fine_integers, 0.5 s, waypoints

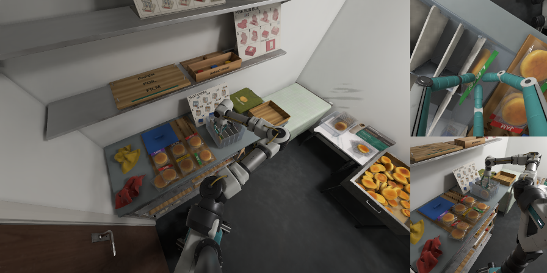R 147 -708 137, 5 7 -100, 66 75 8, 13, tips 0 -13 199, 11 6 199, -11 6 199. Base. Head -68 56. Camera 13 -79 1053, 21 -51 -84, -93 -37 0
14714,-70773,13663,10959,29121,1252,1272,0,-1336,19905,1091,629,19886,-1078,600,19914,0,0,0,-11903,9821

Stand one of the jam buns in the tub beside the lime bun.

14614,-70886,16323,10959,29124,1258,2078,0,-1676,19984,1447,806,19962,-1477,860,19924,9,8,-1,-11881,9825
